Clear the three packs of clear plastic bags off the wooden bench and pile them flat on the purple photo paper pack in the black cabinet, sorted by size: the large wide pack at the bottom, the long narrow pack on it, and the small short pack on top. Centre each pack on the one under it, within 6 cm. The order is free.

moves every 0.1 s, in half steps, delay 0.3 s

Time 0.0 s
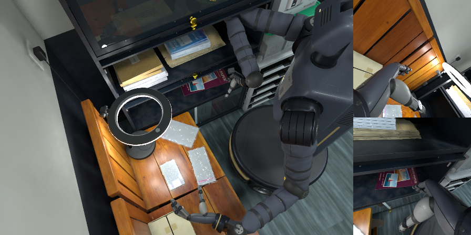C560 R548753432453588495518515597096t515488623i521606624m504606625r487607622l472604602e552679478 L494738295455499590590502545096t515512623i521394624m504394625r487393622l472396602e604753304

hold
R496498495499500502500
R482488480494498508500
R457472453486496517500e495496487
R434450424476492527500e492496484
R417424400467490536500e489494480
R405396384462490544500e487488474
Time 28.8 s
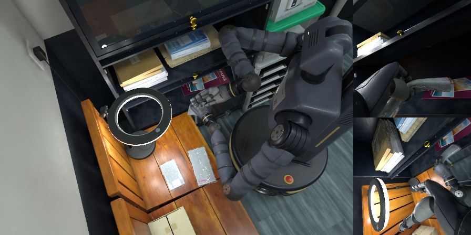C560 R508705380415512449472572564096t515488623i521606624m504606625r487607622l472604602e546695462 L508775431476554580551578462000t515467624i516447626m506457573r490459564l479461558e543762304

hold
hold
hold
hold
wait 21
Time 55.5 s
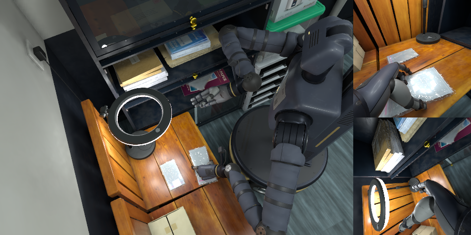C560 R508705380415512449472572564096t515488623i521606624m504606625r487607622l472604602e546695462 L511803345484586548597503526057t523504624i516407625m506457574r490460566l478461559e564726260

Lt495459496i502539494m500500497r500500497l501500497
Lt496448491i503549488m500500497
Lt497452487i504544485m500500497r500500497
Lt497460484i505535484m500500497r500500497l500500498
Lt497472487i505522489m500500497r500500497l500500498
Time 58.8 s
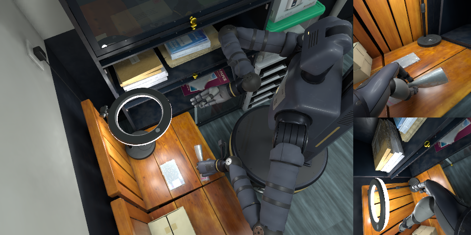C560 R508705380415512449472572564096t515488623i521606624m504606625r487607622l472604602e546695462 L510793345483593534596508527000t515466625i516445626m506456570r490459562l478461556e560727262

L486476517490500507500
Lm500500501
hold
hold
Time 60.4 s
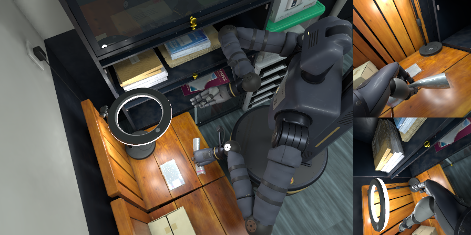C560 R508705380415512449472572564096t515488623i521606624m504606625r487607622l472604602e546695462 L505783350474595519594520526000t515466625i517448626m506456573r490459564l479460558e558737268

hold
hold
hold
hold
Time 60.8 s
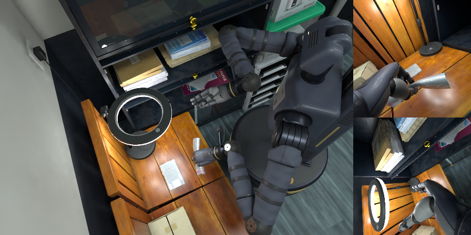C560 R508705380415512449472572564096t515488623i521606624m504606625r487607622l472604602e546695462 L505783350474595519594520526000t515466625i517448626m506456573r490459564l479460558e558737268

hold
hold
hold
hold
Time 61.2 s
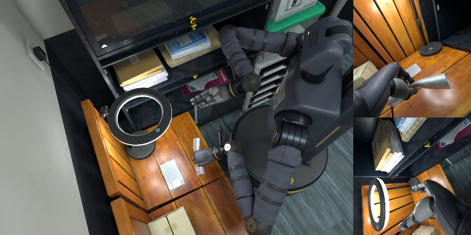C560 R508705380415512449472572564096t515488623i521606624m504606625r487607622l472604602e546695462 L505783350474595519594520526000t514466625i517448626m506456573r490459564l479460558e558737268

hold
hold
hold
hold
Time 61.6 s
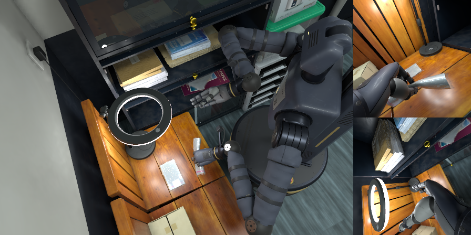C560 R508705380415512449472572564096t515488623i521606624m504606625r487607622l472604602e546695462 L505783350474595519594520526000t514466625i517448626m506456573r490459564l479460558e558737268

hold
hold
hold
hold
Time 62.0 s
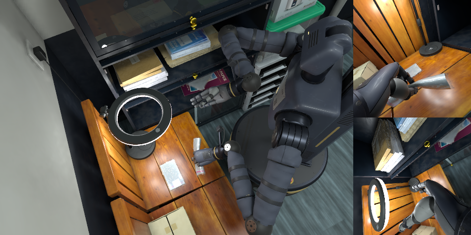C560 R508705380415512449472572564096t515488623i521606624m504606625r487607622l472604602e546695462 L505783350474595519594520526000t514466625i517448626m506456573r490459564l479460558e558737268

hold
hold
hold
hold
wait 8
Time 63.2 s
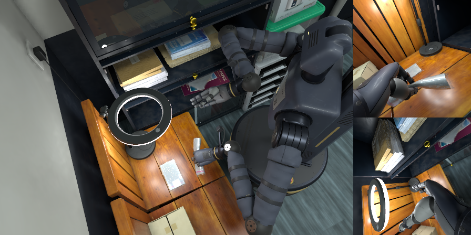C560 R508705380415512449472572564096t515488623i521606624m504606625r487607622l472604602e546695462 L505783350474595519594520526000t514466625i517448626m506456573r490459564l479460558e558737268

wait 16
L505498531500506503500
L514496564498512506500
L519496587499516509500e489580564
L521496598499518509500e485578573
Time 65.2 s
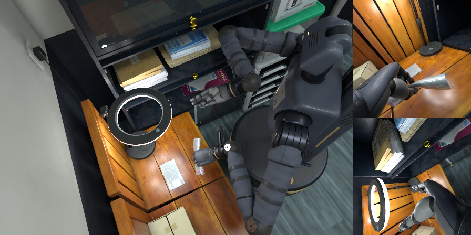C560 R508705380415512449472572564096t515488623i521606624m504606625r487607622l472604602e546695462 L505783350474595519595521525000t514466625i517448626m506456573r490459564l479460558e558740269

L524496605499520509500e487574581
L524496608499522509500e488566587
L524496608500522510500e488558587
L523496607500520510500e488548587
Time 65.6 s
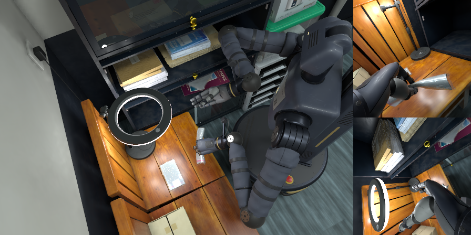C560 R508705380415512449472572564096t515488623i521606624m504606625r487607622l472604602e546695462 L509783370471593522596526513000t514466625i517448626m506456573r490459564l479460558e556756284

L524496608501520508500e488540587
L524496608501522508500e489532585
L524496608501522508500e488526582
L523494607501520508500e488520582
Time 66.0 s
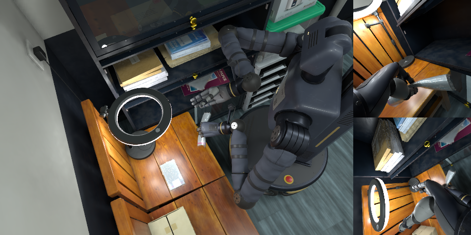C560 R508705380415512449472572564096t515488623i521606624m504606625r487607622l472604602e546695462 L514782390469592525595532500000t514466625i517448626m506456573r490459564l479460558e554765299

L523494607501520508500e490514581
L521496605501520508500e491510579
L518496606503520510500e489504578
L514498608504520508500e487500577
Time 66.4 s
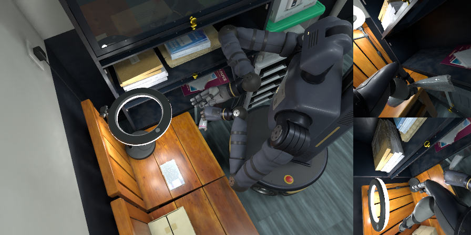C560 R508705380415512449472572564096t515488623i521606624m504606625r487607622l472604602e546695462 L519781413467589530591538486000t514466625i517448626m506456573r490459564l479460558e552771317

L512498609503520507500e487494577
L507498608502520504500e489488578
L502498609502520504500e487484577
L494500609503518502500e487480577
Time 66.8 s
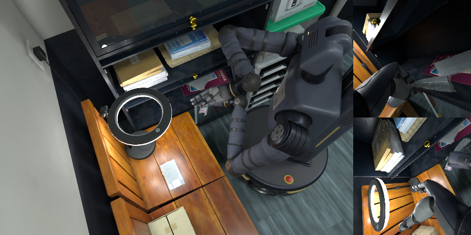C560 R508705380415512449472572564096t515488623i521606624m504606625r487607622l472604602e546695462 L524781439466586537585545472000t514466625i517448626m506456573r490459564l479460558e549772339

L489500610502518501500e472464578
L483500608501518498500e451442580
L477500606501516498500e441424581
L475504602501514496500e446416580
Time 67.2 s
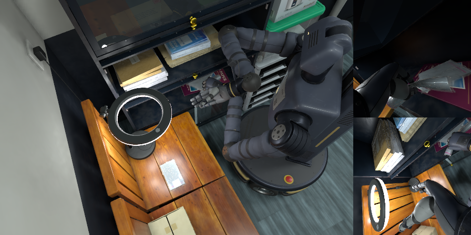C560 R508705380415512449472572564096t515488623i521606624m504606625r487607622l472604602e546695462 L524781460469585542580547463000t514466625i517448626m506456573r490459564l479460558e547769352

L477510584501516488500e458422566
L481520562501516478500e469436544
L489526534500514468500e477462518
L495530511502512462500e477476501
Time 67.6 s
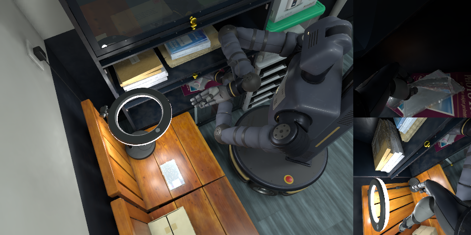C560 R508705380415512449472572564096t515488623i521606624m504606625r487607622l472604602e546695462 L521781483474586545575547453000t514466625i517448626m506456573r490459564l479460558e537755370

L497534498500510461500e476478493
L496532495501508464500e481482492
L499528494501506467500
L499524494501504471500
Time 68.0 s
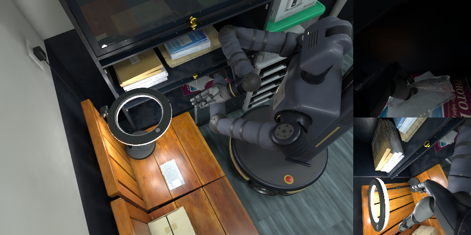C560 R508705380415512449472572564096t515488623i521606624m504606625r487607622l472604602e546695462 L519787492500588547578529445000t514466625i517448626m506456573r490459564l479460558e531744375

L500520497501502478500
L500514497500500486500
L501508498500500490500
hold
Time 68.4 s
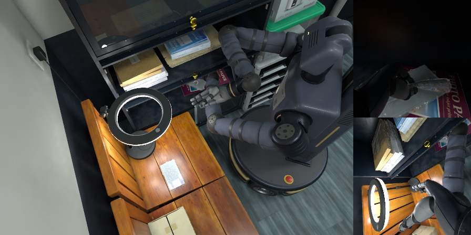C560 R508705380415512449472572564096t515488623i521606624m504606625r487607622l472604602e546695462 L520793491520586547580513442000t514466625i517448626m506456573r490459564l479460558e530743374

hold
hold
hold
hold
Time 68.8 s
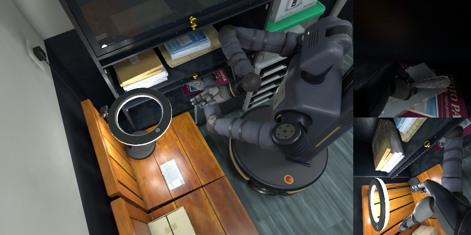C560 R508705380415512449472572564096t515488623i521606624m504606625r487607622l472604602e546695462 L520794491527584546581507441000t515466625i517448626m506456573r490459564l479460558e530743374

hold
hold
hold
hold
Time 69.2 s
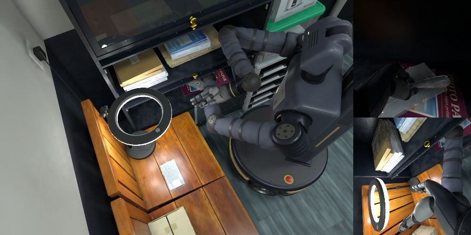C560 R508705380415512449472572564096t515488623i521606624m504606625r487607622l472604602e546695462 L520794491527584546581507441000t515466625i517448626m506456573r490459564l479460558e530743374

hold
hold
hold
hold
